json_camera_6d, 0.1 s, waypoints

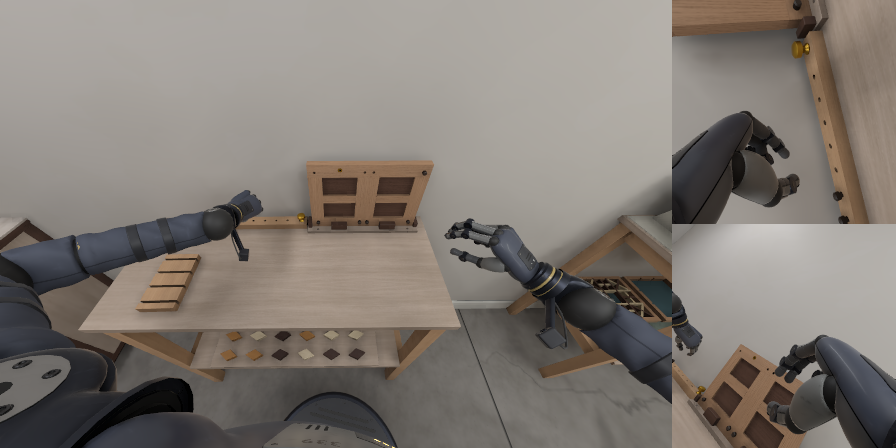R 258 42 489, -62 -11 78, -36 -85 -40, 32, tips 15 24 124, 24 70 125, 6 70 126, -10 40 66, -22 39 60. L -294 -41 726, -55 -2 84, -74 49 -47, 11, tips 15 -28 124, 15 -65 126, 6 -44 74, -10 -40 66, -21 -39 59. Base. Head 12 47. Camera 617, 0 -68 -73
{"right": {"position": [0.258, 0.042, 0.489], "rotation": [-0.702, 0.522, -0.483, -0.355, -0.846, -0.398], "gripper": 0.032, "thumb": [0.015, 0.024, 0.124], "index": [0.024, 0.070, 0.125], "middle": [0.006, 0.070, 0.126], "ring": [-0.010, 0.040, 0.066], "little": [-0.022, 0.039, 0.060]}, "left": {"position": [-0.294, -0.041, 0.726], "rotation": [0.397, 0.874, 0.281, -0.738, 0.486, -0.468], "gripper": 0.011, "thumb": [0.015, -0.028, 0.124], "index": [0.015, -0.065, 0.126], "middle": [0.006, -0.044, 0.074], "ring": [-0.010, -0.040, 0.066], "little": [-0.021, -0.039, 0.059]}, "base": [0.000, 0.000, 0.000], "head": [0.209, 0.821]}

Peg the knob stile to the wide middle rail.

{"right": {"position": [0.258, 0.042, 0.490], "rotation": [-0.703, 0.521, -0.484, -0.356, -0.847, -0.394], "gripper": 0.031, "thumb": [0.015, 0.024, 0.124], "index": [0.025, 0.070, 0.125], "middle": [0.006, 0.070, 0.125], "ring": [-0.010, 0.040, 0.066], "little": [-0.021, 0.039, 0.059]}, "left": {"position": [-0.369, -0.043, 0.769], "rotation": [0.696, 0.709, 0.112, -0.537, 0.618, -0.573], "gripper": 0.011, "thumb": [0.015, -0.028, 0.124], "index": [0.015, -0.066, 0.126], "middle": [0.006, -0.044, 0.074], "ring": [-0.010, -0.040, 0.066], "little": [-0.022, -0.039, 0.060]}, "base": [0.000, 0.000, -0.001], "head": [0.211, 0.820]}
